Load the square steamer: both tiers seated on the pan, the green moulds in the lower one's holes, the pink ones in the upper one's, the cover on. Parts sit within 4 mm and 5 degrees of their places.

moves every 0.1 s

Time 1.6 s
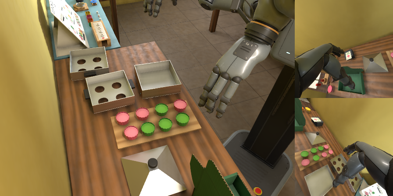C548 R517606465500600500428500430096t517487622i529606624m506607625r482607621e574625526 L546602349500600500571500571096t517513622i529394623m506393625r482393621e646574335

R500478500e500478500 L500479500e500479500
R500480500e501480500 L500481500e500479500
R500486500e503484501 L500486500e501482498
R500493500 L500493500
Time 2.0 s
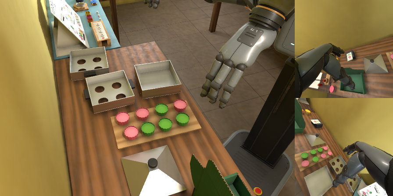C548 R517599465500600500428500430096t517487622i529606624m506607625r482607621e575617526 L546595349500600500571500571096t517513622i529394623m506393625r482393621e646565335

hold
R500500500
L500498500
hold
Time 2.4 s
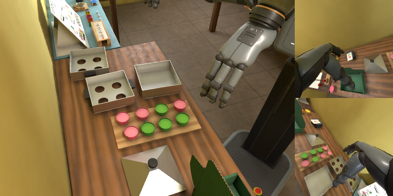C548 R516599465500600500428500430096t517487622i529606624m506607625r482607621e575616526 L546595349500600500571500571096t517513622i529394623m506393625r482393621e646565335

L501499500
R496506503500501501500t500506502i499494501m500494500r501494500
R488516508500502503500t500511502i499489501m500488500r501488500
R480526514500504504500t500511501i499489501m500488500r501488500
